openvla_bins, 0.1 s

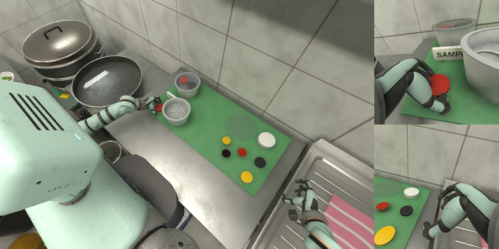R 364 226 609, -25 -7 97, 77 -61 16, 40, tips 13 3 97, 13 75 97, 5 37 63. L -152 -92 968, 58 50 64, -20 86 -48, 31, tips 14 -9 92, 13 -69 92, 5 -37 59. Base. Camera 803, -3 -49 -87

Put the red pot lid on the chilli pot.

128 128 128 128 128 128 127 128 128 128 128 128 128 128 128 128 128 124 120 128 128 128 93 128 128 128 128 128 128 128 128 128 128 128 128
